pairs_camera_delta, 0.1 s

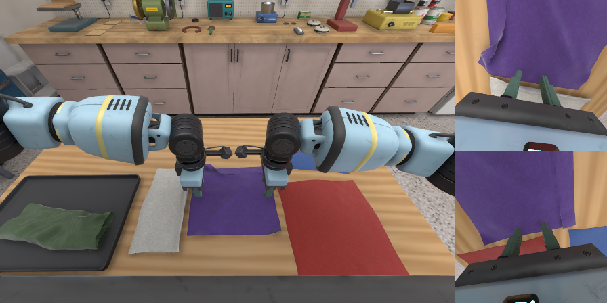R 117 102 523, 1 66 75, 0 -75 66, 39. L -85 104 524, 0 66 75, -1 75 -66, 38. Base. Head 0 49. Camera 1357, 0 -66 -75

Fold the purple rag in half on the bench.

R: position x=+0 y=+9 z=+8 | L: position x=-1 y=+8 z=+9 rotation rx=+0.0 ry=-0.1 rz=+0.0 | base forward=+0 left=+0 turn_left=+0.0
